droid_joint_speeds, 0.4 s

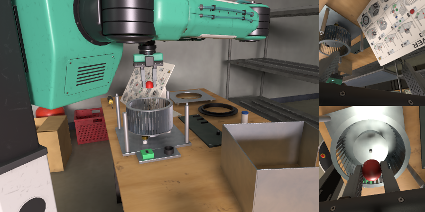R joints 86 23 -92 119 -95 89 50, 426 -16 224, 0 -1 -100, 73 -69 1, 31. L joints 71 68 -53 101 113 -83 -59, 574 337 384, 14 -59 -79, 99 1 16, 110. Torso joints 711. Base. Camera -330 -603 439, 78 55 -30, 57 -82 -3

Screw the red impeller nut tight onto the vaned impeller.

[-0.18, -0.02, -0.21, -0.08, -0.27, -0.16, -0.03, 0.79, -0.01, 0.01, 0.00, 0.00, 0.00, 0.01, 0.00, 0.00, 0.002, 0.000, 0.000, 0.000]
